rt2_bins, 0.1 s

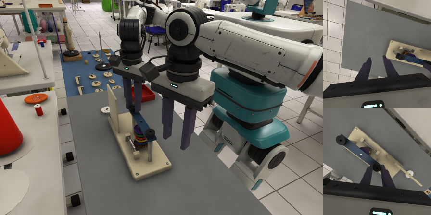R 484 -76 147, 0 0 -100, 51 -86 0, 29. L 466 187 205, 0 0 -100, 39 -92 0, 44. Base. Camera 673 502 532, -39 -75 -54, -90 44 4

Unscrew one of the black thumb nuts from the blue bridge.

0 128 128 128 129 128 126 255 128 128 128 128 128 128 167 128 128 128
